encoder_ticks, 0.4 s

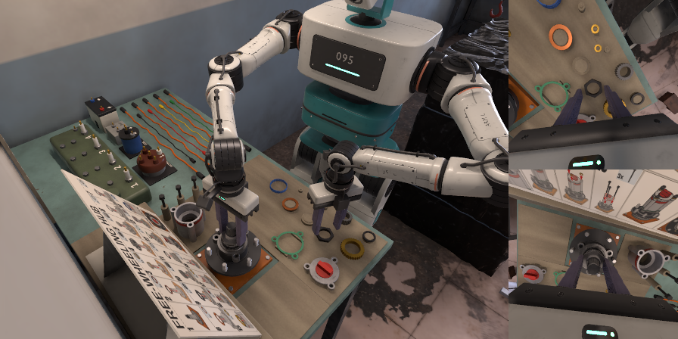R joints 85 0 -89 48 86 -88 -132, 572 -7 917, 0 0 -100, 1 -100 0, 48. L joints 85 39 -107 122 76 -75 142, 346 137 847, 0 0 -100, -85 53 0, 54. Torso joints 391. Base. Camera 919 358 1602, -56 -47 -68, -65 76 1
3018,2043,1034,2596,3024,1052,546,48,3016,2496,828,3431,2911,1197,3668,54,391,0,0,2048

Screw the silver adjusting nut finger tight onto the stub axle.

3015,2043,1041,2596,3018,1049,677,38,3016,2496,828,3431,2911,1197,3668,54,391,0,0,2048
